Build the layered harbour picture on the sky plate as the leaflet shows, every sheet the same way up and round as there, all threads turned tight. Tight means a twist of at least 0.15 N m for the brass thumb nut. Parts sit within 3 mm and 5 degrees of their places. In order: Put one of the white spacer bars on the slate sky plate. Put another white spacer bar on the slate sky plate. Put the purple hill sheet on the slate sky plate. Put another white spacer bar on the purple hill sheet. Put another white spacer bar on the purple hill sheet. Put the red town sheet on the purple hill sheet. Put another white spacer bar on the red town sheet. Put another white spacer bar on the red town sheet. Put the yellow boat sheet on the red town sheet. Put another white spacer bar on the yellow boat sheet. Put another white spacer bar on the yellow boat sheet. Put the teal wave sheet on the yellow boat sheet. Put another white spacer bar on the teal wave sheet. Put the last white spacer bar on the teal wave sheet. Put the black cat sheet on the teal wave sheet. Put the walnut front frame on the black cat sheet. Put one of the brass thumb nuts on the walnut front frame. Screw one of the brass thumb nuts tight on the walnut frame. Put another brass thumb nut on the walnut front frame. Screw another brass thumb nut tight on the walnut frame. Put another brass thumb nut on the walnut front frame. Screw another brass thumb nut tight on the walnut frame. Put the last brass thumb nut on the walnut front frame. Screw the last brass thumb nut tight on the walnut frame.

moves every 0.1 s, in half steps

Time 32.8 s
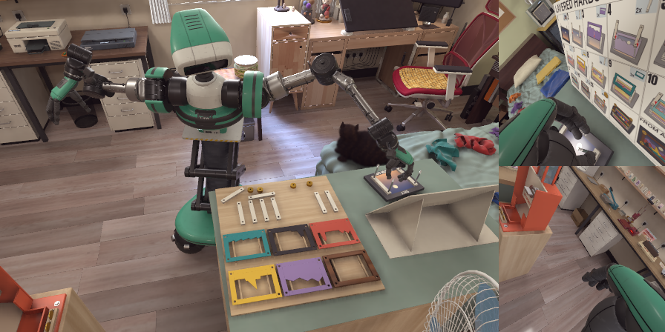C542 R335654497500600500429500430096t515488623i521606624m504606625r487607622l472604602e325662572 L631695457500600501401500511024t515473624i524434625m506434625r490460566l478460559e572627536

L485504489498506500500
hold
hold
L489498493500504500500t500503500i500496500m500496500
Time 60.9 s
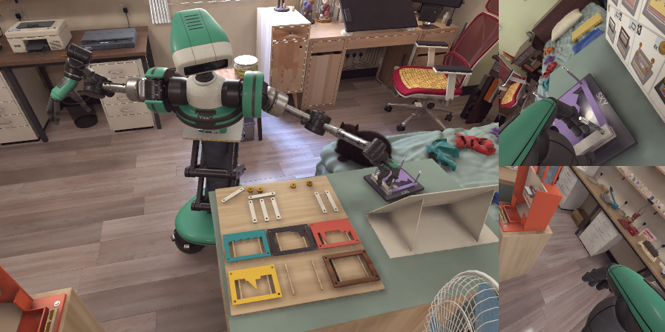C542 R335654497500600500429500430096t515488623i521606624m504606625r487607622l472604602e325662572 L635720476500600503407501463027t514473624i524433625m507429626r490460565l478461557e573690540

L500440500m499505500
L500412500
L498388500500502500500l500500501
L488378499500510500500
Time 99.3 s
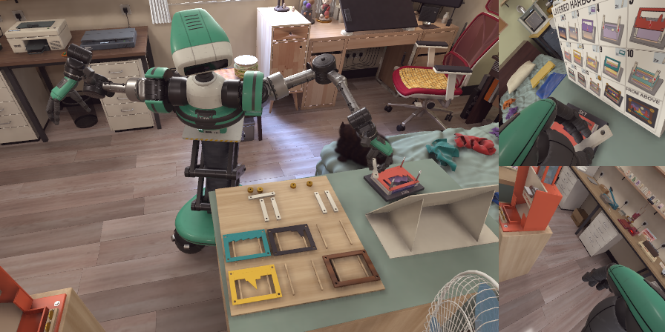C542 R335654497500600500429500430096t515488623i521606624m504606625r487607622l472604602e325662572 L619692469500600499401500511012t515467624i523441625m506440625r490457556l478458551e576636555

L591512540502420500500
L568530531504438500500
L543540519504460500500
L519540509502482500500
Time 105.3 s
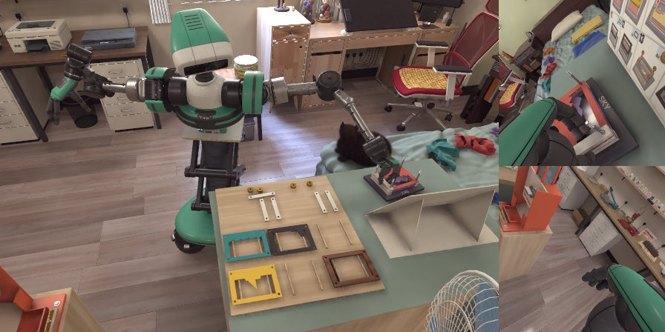C542 R335654497500600500429500430096t515488623i521606624m504606625r487607622l472604602e325662572 L635717476501600501407501463024t515473625i524433625m507434625r490460566l479461560e579648543

L500470502
L500444500
L494422496500506500500
L471414486500528500500
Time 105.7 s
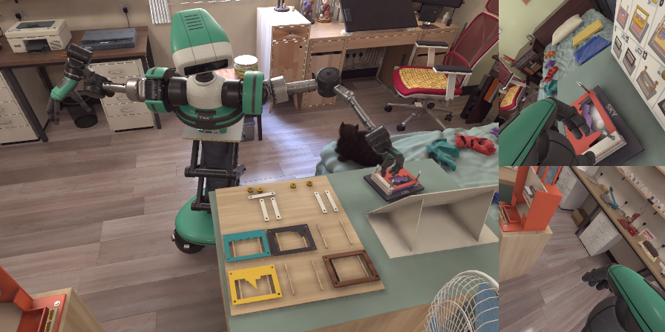C542 R335654497500600500429500430096t515488623i521606624m504606625r487607622l472604602e325662572 L634704475501600501406501467024t515473625i524433625m507434625r490460566l479461560e579644545

L442424474500556502500
L419452464500578502500
L407480459498588502500
L403498457498592502500
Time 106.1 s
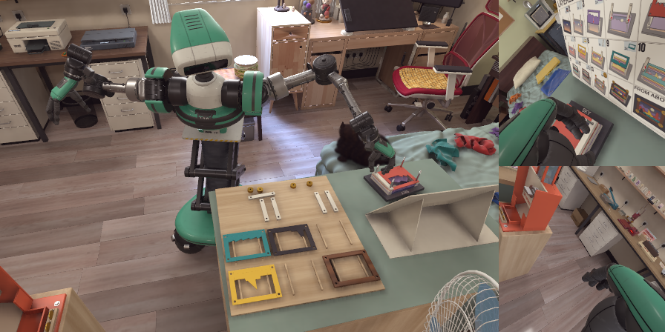C542 R334654497500600500429500430096t515488623i521606624m504606625r487607622l472604602e325662572 L617695468501600501402501522024t515473625i524433625m507434625r490460566l479461560e576636555

L401500457498594502500
L399502457498594502500
L397504459498594502500
L393508462498594502500
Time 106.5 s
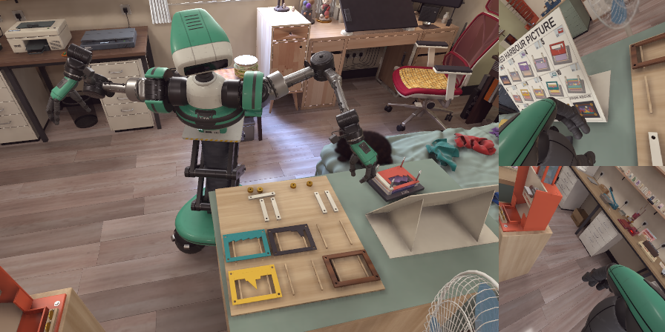C542 R335654497500600500429500430096t515488623i521606624m504606625r487607622l472604602e325662572 L596696459501600501437500578024t515473625i524433625m507434625r490460566l479461560e574635562

L389512466498594502500
L384518470498594502500
L380520473498594502500
L376524479498592502500
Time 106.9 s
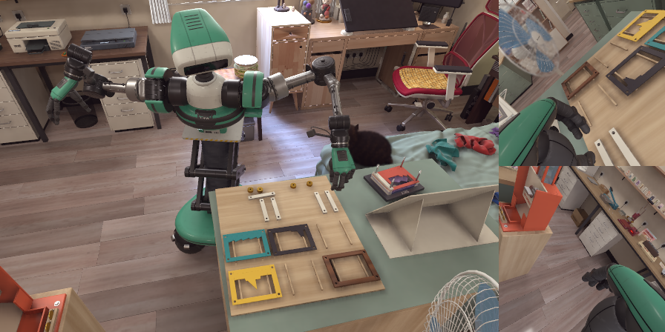C542 R335654497500600500429500430096t515488623i521606624m504606625r487607622l472604602e325662572 L572700453501600501499500600024t515473625i524433625m507434625r490460566l479461560e576640561

L374530483498590502500
L373534489500588502500
L373536491500586502500
L373536493500584502500
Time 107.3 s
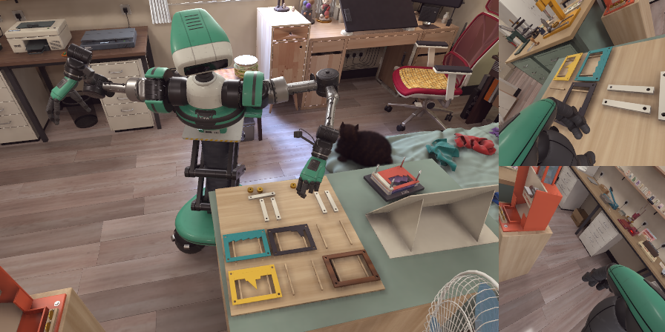C542 R335654497500600500429500430096t515488623i521606624m504606625r487607622l472604602e325662572 L546707451501600500558499582024t515473625i524433625m507434625r490460566l479461560e579649552

L375538495500584502500
L375538495500582502500
L379536495500578500500
L395534496500568500500
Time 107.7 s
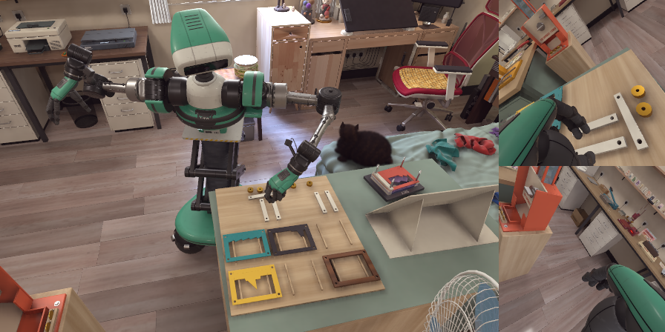C542 R335654497500600500429500430096t515488623i521606624m504606625r487607622l472604602e325662572 L521714450501600500593499537024t515473625i524433625m507434625r490460566l479461560e579660534

L417532496498554502500
L452530497500532502500
L480528499500514500500
L496516500
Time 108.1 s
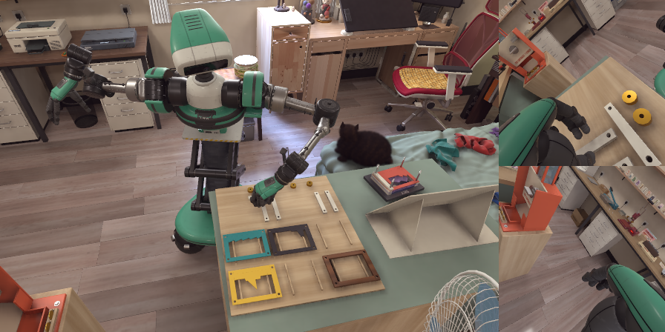C542 R335654497500600500429500430096t515488623i521606624m504606625r487607622l472604602e325662572 L512721449500600500599500517024t515473625i524433625m507434625r490460566l479461560e576668523

L498506502
hold
L500500500
hold
L500504500
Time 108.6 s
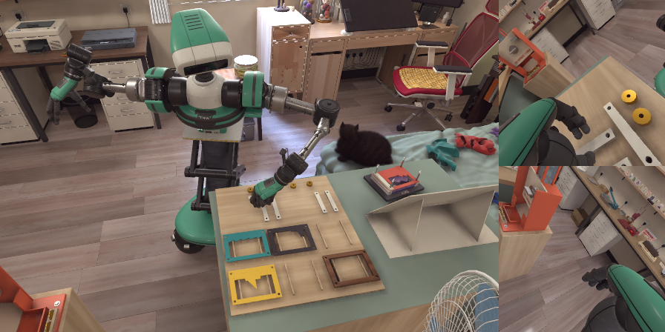C542 R335654497500600500429500430096t515488623i521606624m504606625r487607622l472604602e325662572 L512721449500600500598500517024t515473625i524433625m507434625r490460566l479461560e576668523

L500510500
L500516500
L500518500
L500516500
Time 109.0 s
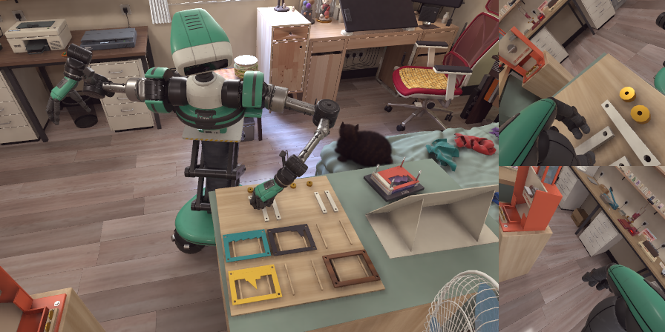C542 R335654497500600500429500430096t515488623i521606624m504606625r487607622l472604602e325662572 L512724449500600500598500517024t515473625i524433625m507434625r490460566l479461560e576668523

L500512500
L500508500
hold
hold
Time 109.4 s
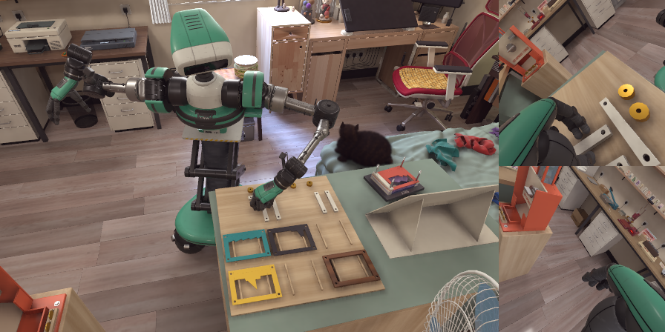C542 R335654497500600500429500430096t515488623i521606624m504606625r487607622l472604602e325662572 L512726449500600500598500517024t515473625i524433625m507434625r490460566l479461560e576669522

Lt500494500i500505500m500505500
hold
Li500505500m500505500
Lt500498499i500501500m500501500
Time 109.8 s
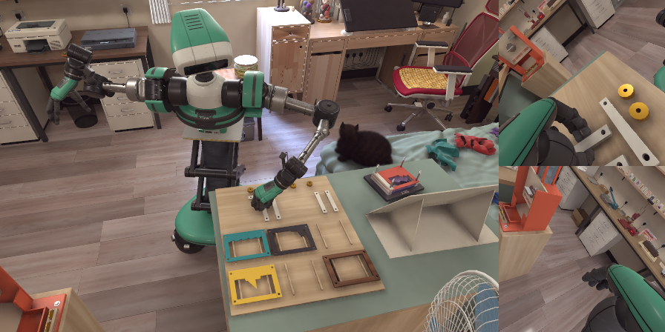C542 R335654497500600500429500430096t515488623i521606624m504606625r487607622l472604602e325662572 L512726449500600500598500517016t515469625i524439625m507439625r490460566l479461560e575669522

Lt501493498i500503499m500503499r500500499l500500499
Lt501489497i499504499m500504498r500500497l500500497
Lt501487497i499505499m499505498l501500497
Lt501489497m499505498r500500497
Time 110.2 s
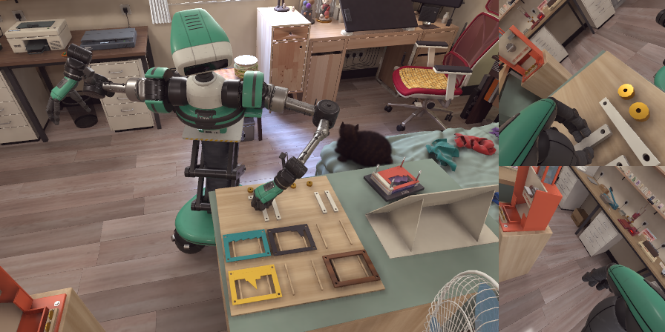C542 R335654497500600500429500430096t515488623i521606624m504606625r487607622l472604602e325662572 L512726449500600500598500517012t515466624i523439625m507439625r490460563l479461557e575669522

Li499505498r500500497l501499497
hold
Lr500500497
Lr500499497l500500498
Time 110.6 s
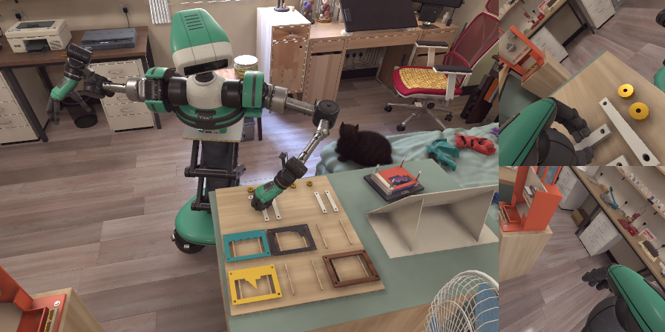C542 R335654497500600500429500430096t515488623i521606624m504606625r487607622l472604602e325662572 L512726449500600500598500517012t515466624i523439625m506440625r490460560l479460554e575669522

hold
L500494500r500499498l500500498
L500480502
L512458503500492500500
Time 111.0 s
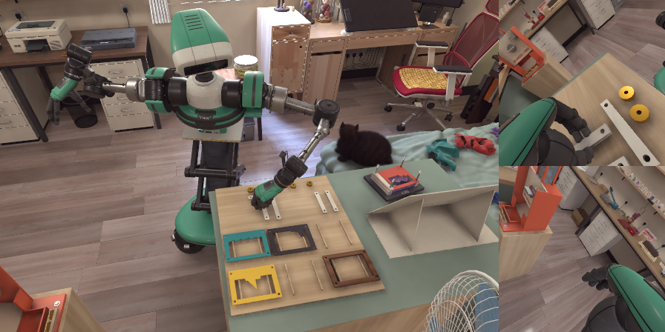C542 R335654497500600500429500430096t515488623i521606624m504606625r487607622l472604602e325662572 L512723449500600500598500518012t515466624i523439625m506440625r490459558l479460552e576669523

L531434508500480500500r499499499l500499499
L561424514500464500500
L590430524500444502500
L610438528500432502500t500490497r500499499l500499499e514428615
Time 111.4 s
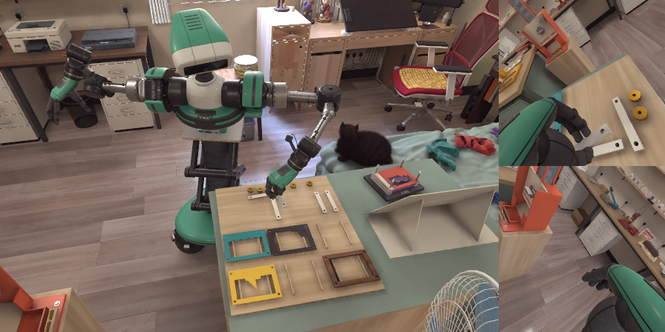C542 R335654497500600500429500430096t515488623i521606624m504606625r487607622l472604602e325662572 L527709453500600500588500547012t515466624i523439625m506440625r490458557l478459551e579659536

L616440530500428500500e502438616
L618442528500428500500
L618446528502426500500
L620456529502424500500
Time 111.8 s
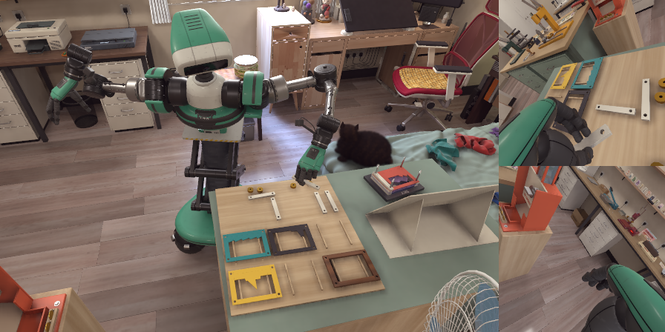C542 R335654497500600500429500430096t515488623i521606624m504606625r487607622l472604602e325662572 L551697459500600500552500586012t514466624i523439625m506439625r490458556l478458551e578646558

L624466529502424500500
L627478531500422500500
L629488531500420500500
L629496531502420500500
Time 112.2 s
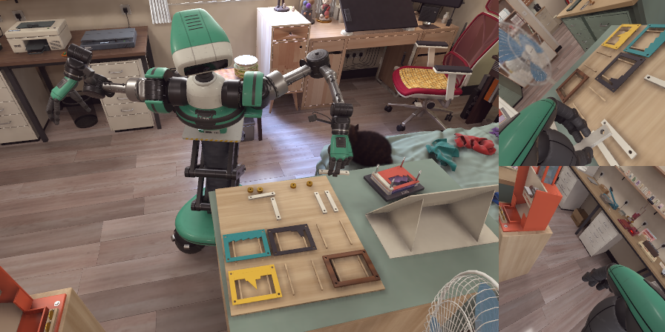C542 R335654497500600500429500430096t515488623i521606624m504606625r487607622l472604602e325662572 L578693466499600500497500600012t514466624i523439625m506439625r490458556l478458551e572637572

L631498531502420500500
L631500531502418498500
L631502531502418498500e487458485
L629502531502420498500
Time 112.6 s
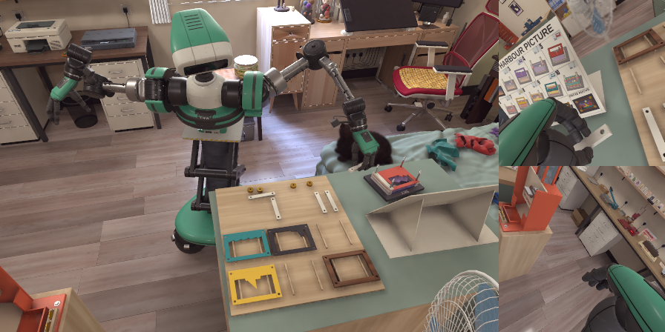C542 R334654497500600500429500430096t515488623i521606624m504606625r487607622l472604602e325662572 L605692472499600500443499582012t514466624i523439625m506439625r490458556l478458551e567627573

L631502531502420498500
L631504531502418498500
L630504529502418498500
L630504529502420498500
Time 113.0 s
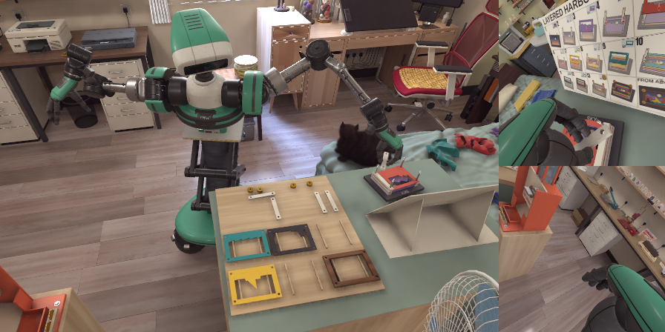C542 R335654497500600500429500430096t515488623i521606624m504606625r487607622l472604602e325662572 L632692479499600500407500537012t514466624i523439625m506439625r490458556l478458551e569624563

L631502531502420500500
L626502529502420500500
L620504527502424498500
L602516525502436498500e525570408
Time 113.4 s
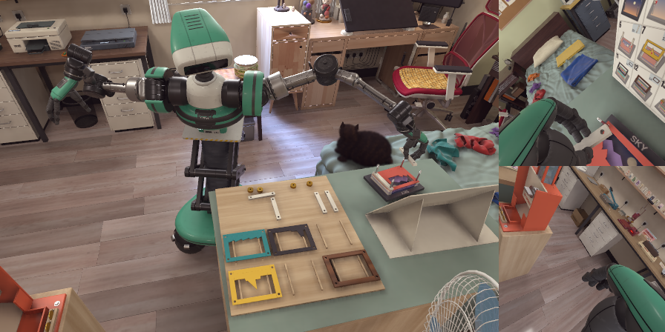C542 R335654497500600500429500430096t515488623i521606624m504606625r487607622l472604602e325662572 L657691485500600499401500483012t514466624i523439625m506439625r490458556l478458551e575632547

L576530519502450500500e516574419
L547542517502468500500
L523544512502484500500
L508532505
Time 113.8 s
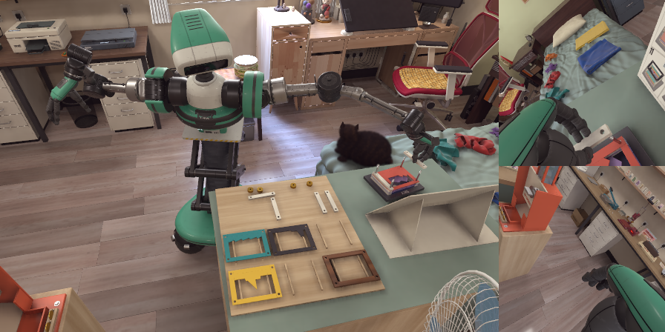C542 R335654497500600500429500430096t515488623i521606624m504606625r487607622l472604602e325662572 L666699487500600500407499464012t514466624i523439625m506439625r490458556l478458551e578645535

L500516502
hold
L500500500
hold
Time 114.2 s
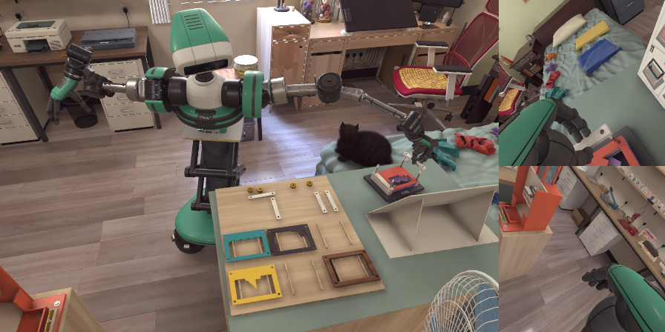C542 R335654497500600500429500430096t515488623i521606624m504606625r487607622l472604602e325662572 L666700487500600500407500464012t514466624i523439625m506439625r490458556l478458551e578646535

hold
hold
L500504500
L500510502
L500514502
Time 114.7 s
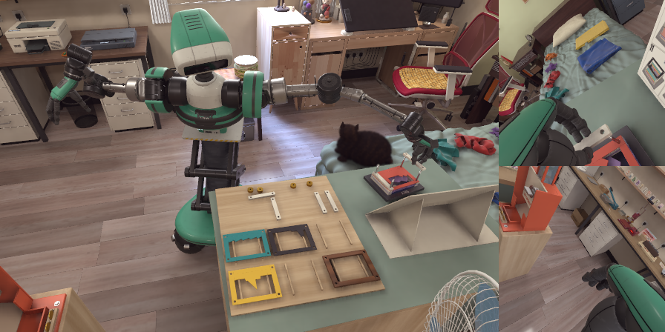C542 R335654497500600500429500430096t515488623i521606624m504606625r487607622l472604602e325662572 L666701487500600500407500464012t514466624i523439625m506439625r490458556l478458551e578646535

L500516500
L498514500
L498512500
L500506500
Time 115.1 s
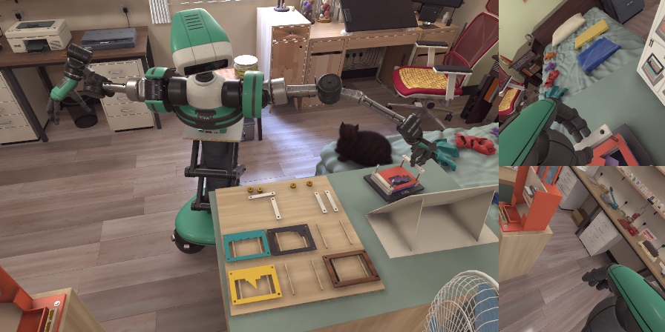C542 R335654497500600500429500430096t515488623i521606624m504606625r487607622l472604602e325662572 L666704487500600500407500464012t514466624i523439625m506439625r490458556l478458551e578647535

hold
hold
hold
L500500500502500500500
L500506500504500500500
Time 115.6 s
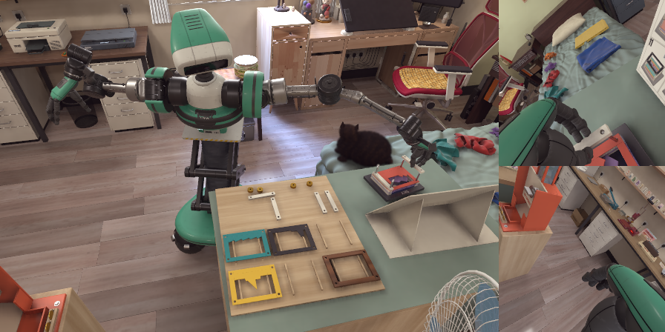C542 R335654497500600500429500430096t515488623i521606624m504606625r487607622l472604602e325662572 L666704487500600500407500464012t514466624i523439625m506439625r490458556l478458551e578648534

L500524500
L500540500
L500550500
L500550500
